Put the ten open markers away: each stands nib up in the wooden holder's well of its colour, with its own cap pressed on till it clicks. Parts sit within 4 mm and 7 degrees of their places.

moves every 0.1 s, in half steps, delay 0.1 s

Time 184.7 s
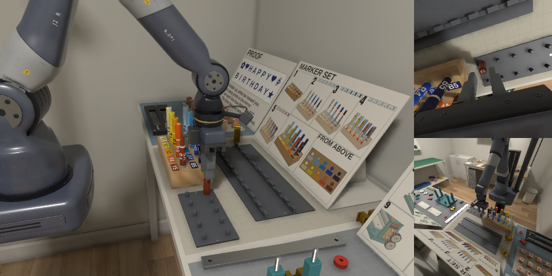C524 R503593412500600500529500404026e455465401

hold
R500520500
R500540500
R499546502
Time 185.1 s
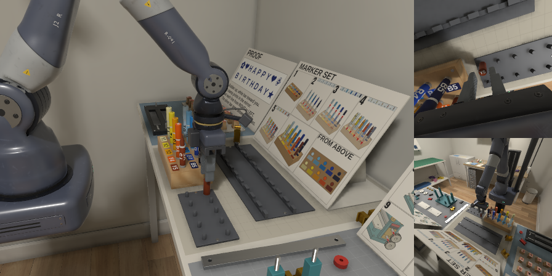C524 R503596412500600500529500404026e456466402

R497540500
R498524499
hold
hold
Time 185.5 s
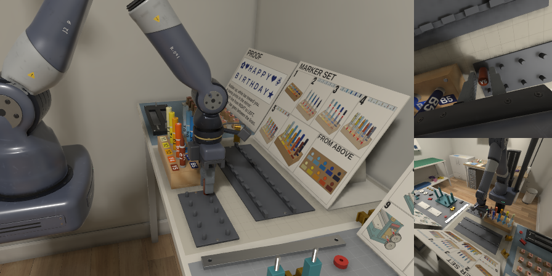C524 R503603412500600500529500404026e463471403

R498500499500498500474
R498500499
R498498499500500500500
hold
hold
